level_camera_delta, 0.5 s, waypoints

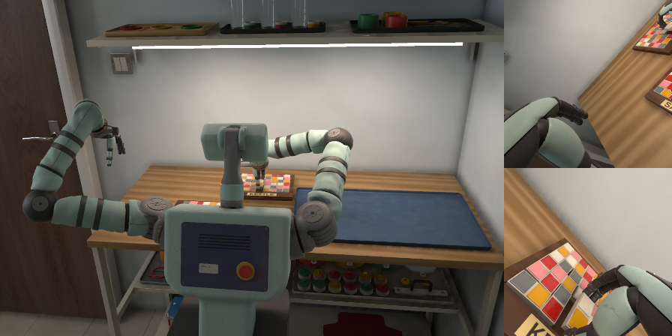R 2 753 1524, 2 100 8, 15 -8 98, 45, tips 13 10 105, 18 67 105, 4 67 105. L -459 551 1331, 0 100 0, -15 0 -99, 81, tips 13 10 103, 18 -89 104, 3 -90 105. Base. Camera 1643, -1 41 91, 100 3 0

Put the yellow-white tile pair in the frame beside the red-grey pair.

R498502501500498501486t500510499i500494499m500496499 L500500500500500500500 B500500500
